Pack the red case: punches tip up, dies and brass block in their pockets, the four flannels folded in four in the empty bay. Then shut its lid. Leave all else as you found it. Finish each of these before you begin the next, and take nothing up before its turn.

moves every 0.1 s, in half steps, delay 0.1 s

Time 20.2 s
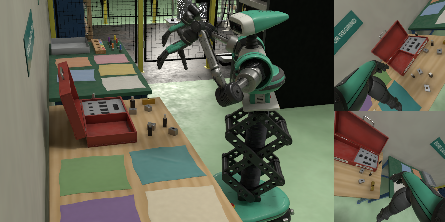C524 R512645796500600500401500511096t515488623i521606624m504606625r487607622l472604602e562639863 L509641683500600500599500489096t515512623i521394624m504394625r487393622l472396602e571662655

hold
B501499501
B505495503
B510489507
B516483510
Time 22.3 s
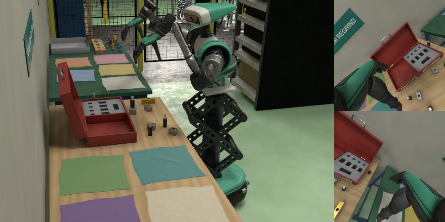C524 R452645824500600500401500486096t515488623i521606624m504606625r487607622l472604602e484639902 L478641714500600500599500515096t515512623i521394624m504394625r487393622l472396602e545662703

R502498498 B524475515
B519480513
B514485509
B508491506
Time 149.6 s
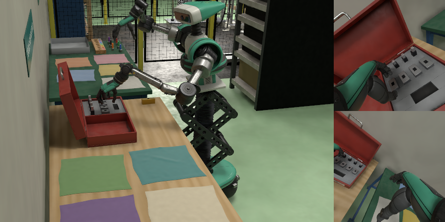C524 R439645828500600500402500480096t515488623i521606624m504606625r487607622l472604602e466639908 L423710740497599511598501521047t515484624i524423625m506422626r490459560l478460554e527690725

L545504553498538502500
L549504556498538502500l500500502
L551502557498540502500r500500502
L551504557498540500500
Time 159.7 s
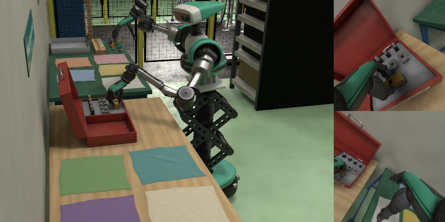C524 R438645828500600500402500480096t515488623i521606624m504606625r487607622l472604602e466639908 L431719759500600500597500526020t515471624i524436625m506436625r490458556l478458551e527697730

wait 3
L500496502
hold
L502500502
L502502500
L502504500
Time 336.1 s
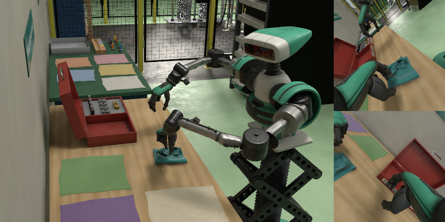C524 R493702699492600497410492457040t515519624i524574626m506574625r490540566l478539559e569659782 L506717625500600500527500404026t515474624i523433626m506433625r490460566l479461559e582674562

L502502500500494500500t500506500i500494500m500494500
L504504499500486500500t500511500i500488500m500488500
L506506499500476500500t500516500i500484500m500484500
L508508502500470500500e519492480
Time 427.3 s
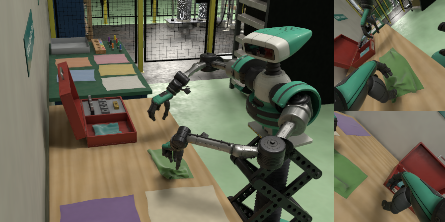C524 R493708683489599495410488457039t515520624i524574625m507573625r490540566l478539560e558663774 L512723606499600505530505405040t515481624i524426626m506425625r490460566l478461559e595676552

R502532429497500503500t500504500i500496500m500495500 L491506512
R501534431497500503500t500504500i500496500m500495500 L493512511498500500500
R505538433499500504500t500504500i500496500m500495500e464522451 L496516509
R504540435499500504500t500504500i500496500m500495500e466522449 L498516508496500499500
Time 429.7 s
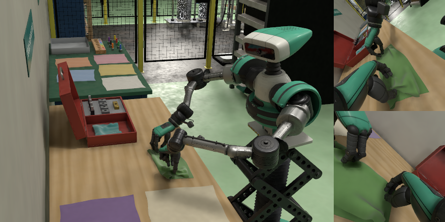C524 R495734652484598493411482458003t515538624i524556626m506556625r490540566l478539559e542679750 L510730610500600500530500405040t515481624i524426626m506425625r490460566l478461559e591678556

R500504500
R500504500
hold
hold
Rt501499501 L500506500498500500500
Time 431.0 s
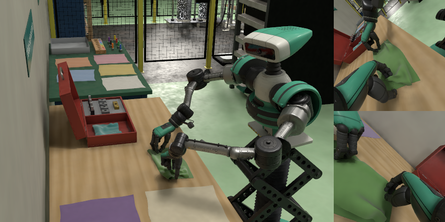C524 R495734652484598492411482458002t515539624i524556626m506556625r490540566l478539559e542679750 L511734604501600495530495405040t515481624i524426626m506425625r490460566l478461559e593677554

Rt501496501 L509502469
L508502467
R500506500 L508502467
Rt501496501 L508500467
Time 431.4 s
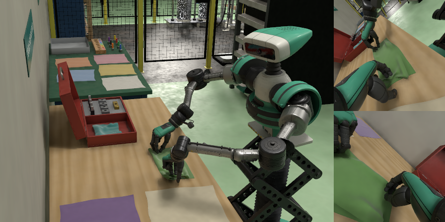C524 R495734652484598492411482458002t516539624i524556626m506556625r490540566l478539559e542679750 L513734597501600496530496405042t515481624i524424626m506423626r490460566l478461559e596677552

L510500467i500502499m500503499
Rt498495501 L509494471500500500500i500504499m500502500
L509486477504500501500
Rt498495501 L506474491506500501500i500501500
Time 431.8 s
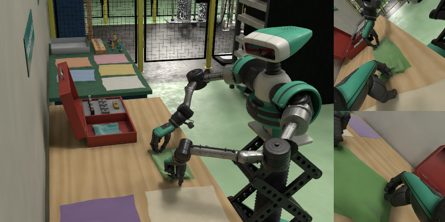C524 R495734651484598492411482458002t517539624i524556626m506556625r490540566l478539559e542679750 L515733591501600496530496405040t515481624i524426625m506426625r490460566l478461559e599677550

Rt498495501 L504472501506500501500
L501472515506500501500i500499500
Rt497495501 L499476522506500501500e498490498
L498480526506500501500
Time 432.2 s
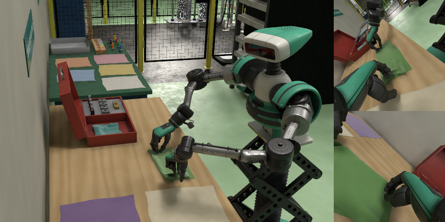C524 R495734651484598492411482458003t516538624i524556626m506556625r490540566l478539559e542679750 L516728591500600500530500405040t515481624i524426625m506426625r490460566l478461559e601676549

Rt497494501 L496484528
L498486528504500501500
L496486528504500501500
L497488524504500501500
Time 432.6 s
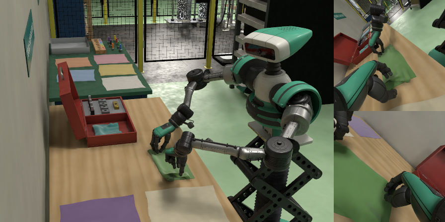C524 R495734651484598492411482458003t515538624i524556626m506556625r490540566l478539559e542679750 L516724597499600503530504405040t515481624i524425625m506426625r490460566l478461559e600675549

L498492518
L500494508502500500500
Rt497495501 L500498502
hold
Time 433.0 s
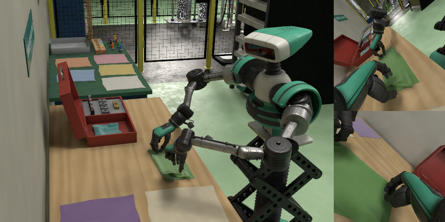C524 R495734651484598492411482458004t515538624i524556626m506556625r490540566l478539559e542679750 L515723600498600505530505405040t515481624i524425625m506426625r490460566l478461559e599675549

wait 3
Rt499495502
L498500502
hold
R499506504t499495501
hold
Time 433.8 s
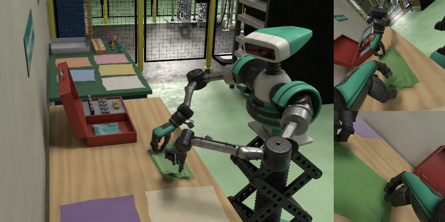C524 R495734651484598492411482458003t515538625i524556626m506556625r490540566l478539559e542679750 L515723600498600505530505405040t515481624i524425625m506426625r490460566l478461559e599675549

L500500500
hold
L503510503500502500500
L507524504500504500500
L507538504500504500500
L505542503
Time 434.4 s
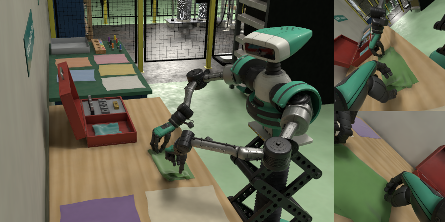C524 R495734651484598492411482458004t515538625i524556626m506556625r490540566l478539559e542679750 L516725601498600505529505404040t515481624i524425625m506426625r490460566l478461559e599676550

L502540502
L502532502
L500518502
L500508500
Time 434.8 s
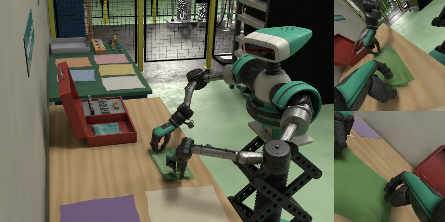C524 R495734651484598492411482458004t515538625i524556626m506556625r490540566l478539559e542679750 L516733601498600505528505404040t515481624i524425625m506426625r490460566l478461559e600679550

hold
Rt499496500
hold
hold
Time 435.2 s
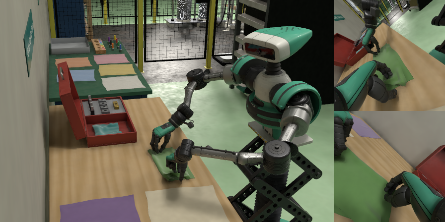C524 R495734651484598492411482458004t515538624i524556626m506556625r490540566l478539559e542679750 L516734601498600505528505404040t515481624i524425625m506426625r490460566l478461559e600680551

L500502500
Rt499496501 L500504500
R500506502 L500506502
L500506502
Rt499496502 L500508502
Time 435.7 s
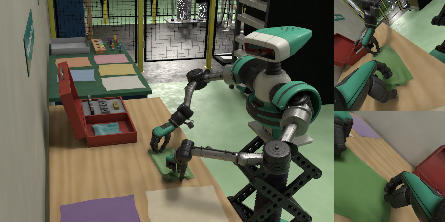C524 R495734652484598492411482458004t515537624i524556626m506556625r490540566l478539559e542679750 L516734601498600505528505404040t515481624i524425625m506426625r490460566l478461559e600680551

hold
Lt499499500
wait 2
Lt500495500i500504500m500505500
L497506503
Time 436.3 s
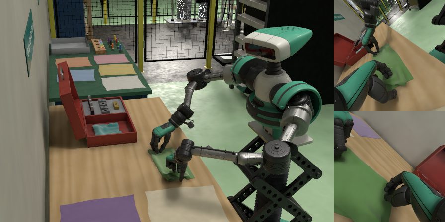C524 R495734652484598492411482458003t515538625i524556626m506556625r490540566l478539559e542679750 L516734601498600505528505404041t515481624i524426625m506426625r490460566l478461559e600680551

L497506505i500504500m500505500
L498506508t500495500i500504500m500506500
R500508502 L498506508t500495500i500504500m500505500
L498506510t500495500i500504500m500506500
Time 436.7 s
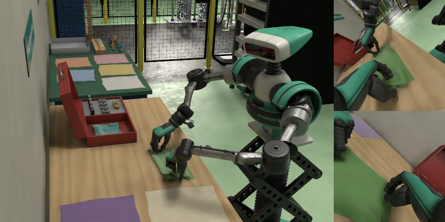C524 R495734652484598492411482458003t515538625i524556626m506556625r490540566l478539559e542679750 L516734602498600505528505404033t515479625i524431625m506433626r490460566l478461559e599680551

L496506509t500494500i500504501m500506500
R500506502 L498506508t500494500i500504501m500506500
L498506508t500493500i500505500m500506500
L498506508t500493499i500507499m500506499
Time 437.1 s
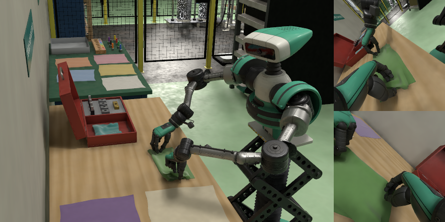C524 R495734652484598492411482458003t515538625i524556626m506556625r490540566l478539559e542679750 L516734603498600505528505404024t515477625i524436626m506440626r490460566l478461559e598680551

R500508502t498495501 L498506510t500492499i500507499m500506499
L498506510t500492500m500506500
R500506502 L498504508t500494500i500504500m500505500
Rt499494500 L498504508t500494500i500504501m500505500
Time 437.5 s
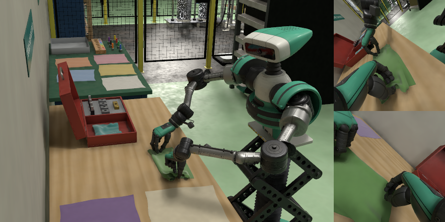C524 R495734652484598492411482458003t515538625i524556626m506556625r490540566l478539559e542679750 L515734605498600505528505404012t515472625i524443625m506446626r490460566l478461559e598680552

L496506507t500491499i500504500m500506499
Li500506499
R500506502 Lt500491499i500506499
Lt500495499
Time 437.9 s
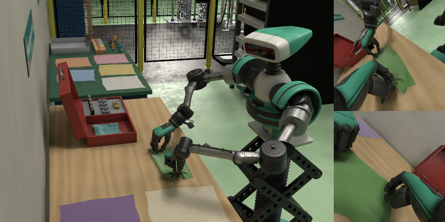C524 R495734652484598492411482458004t515537623i524556626m506556625r490540566l478539559e542679750 L515734606498600505528505404003t515467625i524449625m507451626r490460566l478461559e597680552

Rt499496502 Lt500497499i499504499
R500508502 Lt501483495i498505498m499508497r500500499l500500499
Rt499497502 Lt503470488i496511495m498513493r500500497l501500497
R500508502 Lt505460481i495515492m497517489
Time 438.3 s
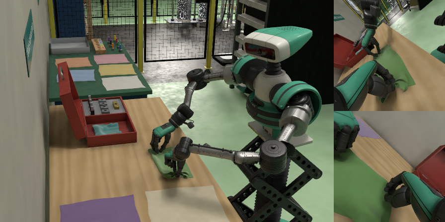C524 R495734652484598492411482458004t515538624i524556626m506556625r490540566l478539559e542679750 L515734606498600505528505404000t515466625i524451625m507452626r490460566l478461559e597680552

Lm497517489r500500497
Lr500500497l501499497
R498506502
Li496517492r500500497
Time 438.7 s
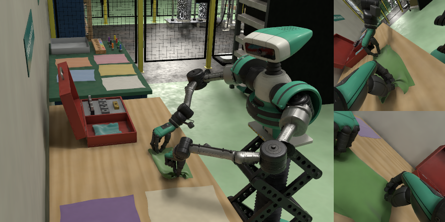C524 R495734652484598492411482458003t515538624i524556626m506556625r490540566l478539559e542679750 L515734606498600505528505404000t514465625i523450625m506452625r490460562l479460555e597680552

R500496502 L500502500r500500497l500500498
R499484506 L500496502498500498500l500500498
R499468512500500498500 L500490502497500497500m497517489r500499497l500500498
R499458520t500501500 L499482504l500499498
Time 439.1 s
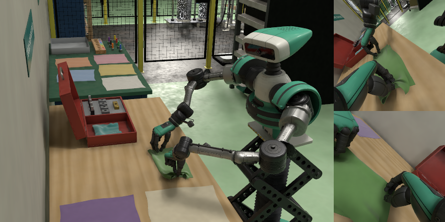C524 R495733652484598493411482458006t514535625i524556626m506556625r490540566l478539559e542679750 L515734606499600505528505404000t515465625i523451625m506452625r490460559l479460553e597680552

R502456529500500498500t501503499 L501478506496500499500
R502460535502500498500 L500478508496500499500t505461481r499499499
R501462539503500497500 L498478510496500499500l500499499
R501464539 L497480512r500498499
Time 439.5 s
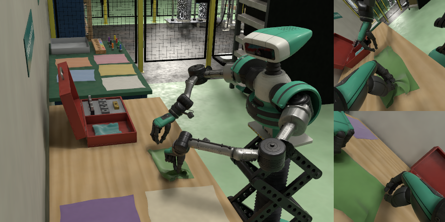C524 R495724658485599493411484458004t515537625i524556626m506556625r490540566l478539559e544674756 L515730607500600502528502404000t515465625i524450625m507452625r490459557l479459551e596679552

R499464541 L497480512498502500500
R499464539500500498500 L497482512r500498499
R501472533 L498484510498502500500
R502482525 L499490506
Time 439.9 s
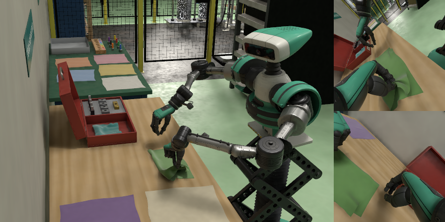C524 R495717667487599494411485458004t515538624i524556626m506556625r490540566l478539559e548670762 L514726610500600501527501404000t515465625i524450625m507452625r490457556l478458550e594677553

R501490513500500498500 L500494502
R499494504
hold
L500500500
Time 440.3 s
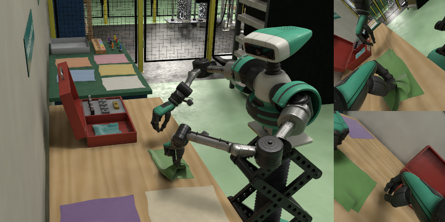C524 R495715669488599494410486458004t515538624i524556626m506556625r490540566l478539559e549668765 L514725610500600500527500404000t515465625i524450625m507452625r490457556l478458550e594677553

hold
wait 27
R500494510t500494500i500506500m500506500 L500502498
R499490520t500488500i500511500m500512500 L501504494
R498482534502500498500t500484500i500516500m500516500 L500506490502498500500
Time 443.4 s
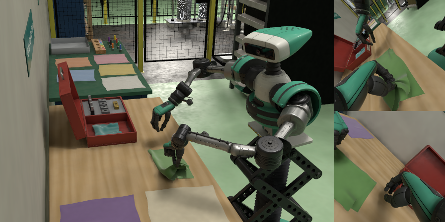C524 R495715669488599494410487458005t515537624i524557626m506557625r490540566l478539559e550668765 L514725610500600500527500404000t515465625i524450625m507452625r490457556l478458550e594677554

R498478543t500482500i500518500m500518500 L501508488
R497476549t500484500i500516500m500516500 L501510486504498501500
R497476551500498498500t500489500 L501510488
R497476551501498496500 L501510488
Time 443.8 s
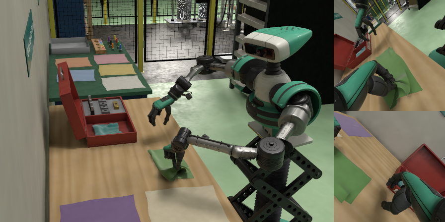C524 R494710679489599495410488458050t515515625i524580626m506580625r490540566l478539559e554665771 L514727607500600502528502404000t515465625i524450625m507452625r490457556l478458550e595678553

R497476549 L501512488502500500500
R497478549 L501512488
R497478549502500498500 L499512487502498500500
R499480551503500497500 L498512489
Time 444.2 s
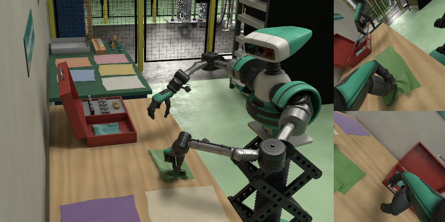C524 R494706689490599495410489457056t515511625i524582626m506583625r490540566l478539559e561662777 L514729605499600503528503404000t515465625i524450625m507452625r490457556l478458550e596679552

R499480549 L498512489
R498484543 L498508491
R499488531500500498500 L499506494
R500494516
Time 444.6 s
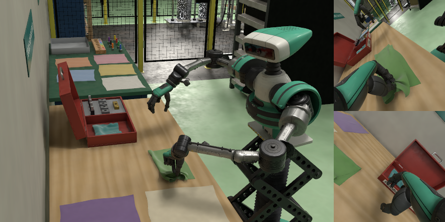C524 R493702698491600496410491457056t515511625i524582626m506583625r490540566l478539559e568659781 L513732603499600504528504404000t515465625i524450625m507452625r490457556l478458550e597680552

L500502498
hold
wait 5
Lt505463482i495516493m497516490
Lt503478491i498503498m499503496r500501502l500501501
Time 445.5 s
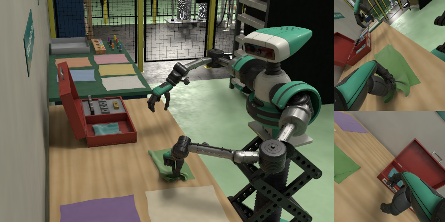C524 R493702699492600497410491457056t515511625i524582626m506583625r490540566l478539559e569659782 L514732603499600504529504404000t515465625i524450625m507452625r490457556l478458550e597680552

Lt500506499i501481502m500481501r500501503l501502505
Lt500523499i500470501m500469501r500502509l500501506
Lt500530500i501469499m499472500r500502505l500501505
Lt500522500i499480498m499479499r500501503
